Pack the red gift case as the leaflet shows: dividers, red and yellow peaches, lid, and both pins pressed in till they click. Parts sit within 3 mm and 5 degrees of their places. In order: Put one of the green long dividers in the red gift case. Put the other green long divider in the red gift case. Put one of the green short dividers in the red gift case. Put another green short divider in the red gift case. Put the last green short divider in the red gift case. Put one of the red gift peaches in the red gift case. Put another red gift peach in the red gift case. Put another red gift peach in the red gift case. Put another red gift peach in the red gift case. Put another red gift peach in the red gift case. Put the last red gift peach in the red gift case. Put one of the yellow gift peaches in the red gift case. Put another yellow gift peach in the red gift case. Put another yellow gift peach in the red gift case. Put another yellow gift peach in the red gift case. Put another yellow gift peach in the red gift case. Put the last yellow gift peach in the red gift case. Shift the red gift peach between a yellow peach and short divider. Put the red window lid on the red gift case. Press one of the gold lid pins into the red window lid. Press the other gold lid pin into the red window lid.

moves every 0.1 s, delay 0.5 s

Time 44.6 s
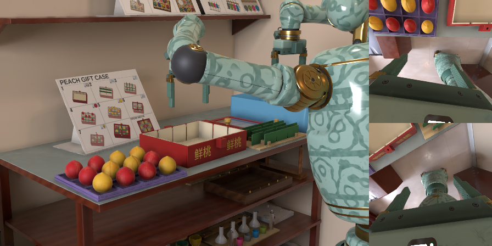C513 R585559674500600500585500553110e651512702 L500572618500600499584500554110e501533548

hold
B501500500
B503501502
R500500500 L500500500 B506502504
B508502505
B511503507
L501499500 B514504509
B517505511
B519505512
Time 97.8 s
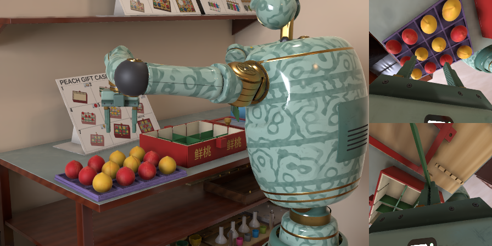C513 R545601735501600500600499506003e614539754 L448595624500600500600500501068e466542554

R476502480500481500500
R477502480500481500500
R478502481500482500500
R481501483500485501500
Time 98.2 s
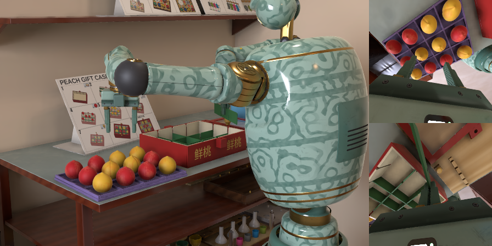C513 R535602727501600500594499533003e601538751 L448595624500600500600500501068e466542554

R485501487499488501500
R492500493499493501500
R498500497500497500500
R500499499
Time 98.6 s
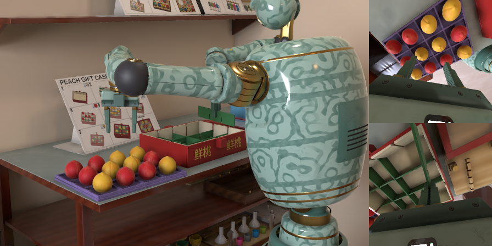C513 R526603719501600500584499555003e590538747 L448595624500600500600500501068e466542554

hold
hold
R501502500499500499500
R501504500498500499500
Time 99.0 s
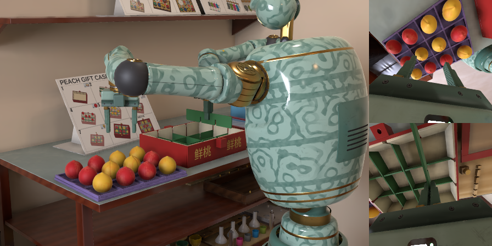C513 R519603713501600500571500571003e583538744 L448595624500600500600500501068e466542554

R500506500497500498500
R500507500498500498500
R500508500498500498500
R500508500
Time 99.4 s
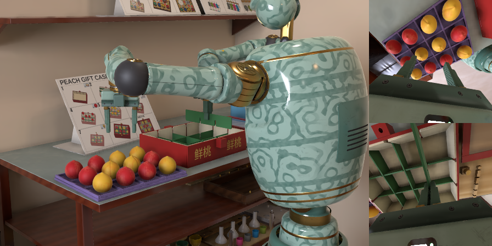C513 R519603713501600500570499572003e582538744 L448595624500600500600500501068e466542554

R500506501
R499504501501500501500
R499503500502500502500
R500505500503500504500
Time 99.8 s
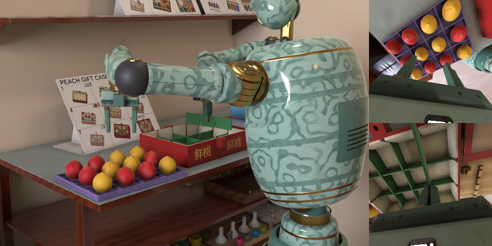C513 R519606713504600497570500572003e582540744 L448595624500600500600500501068e466542554

R500506500503500503500
R501507500502500502500
R500510500
R500515500
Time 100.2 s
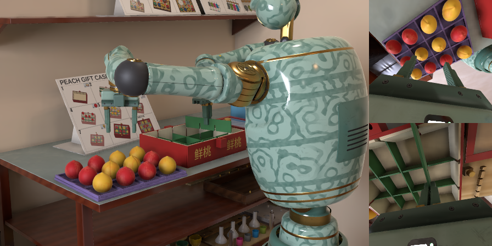C513 R518608713504600496570500572003e581541744 L448595624500600500600500501068e466542554

R500519500
R500521500
R500521500
R500519500
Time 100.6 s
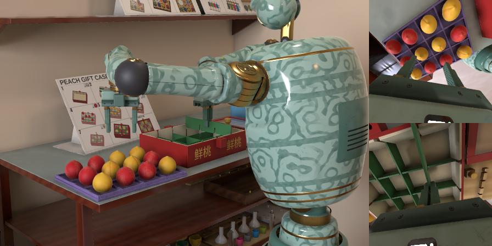C513 R519611713500600500570500571003e582542744 L448595624500600500600500501068e466542554

R500514500
R500510500
R500505500
hold
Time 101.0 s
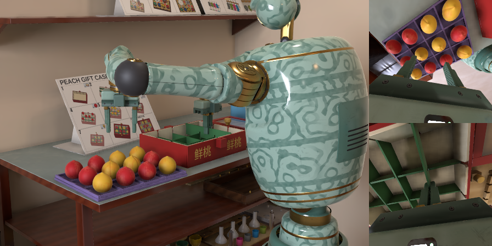C513 R519618713500600500570500571003e581547744 L448595624500600500600500501068e466542554

hold
R500500500
hold
hold
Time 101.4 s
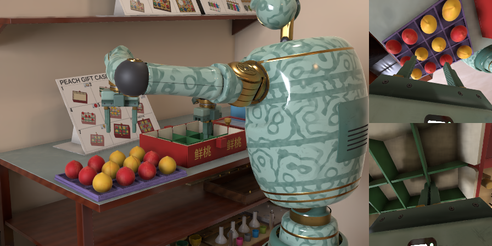C513 R518624713500600500570500571003e580550744 L448595624500600500600500501068e466542554

hold
R500499500500500500500
hold
hold
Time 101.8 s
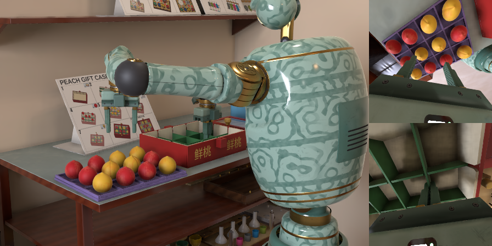C513 R518624713500600500570500571003e580550744 L448595624500600500600500501068e466542554

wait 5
R500500500500500500513
hold
hold
hold
R501498499 L501499500
R501492499 L505499504
R501484500 L512499509
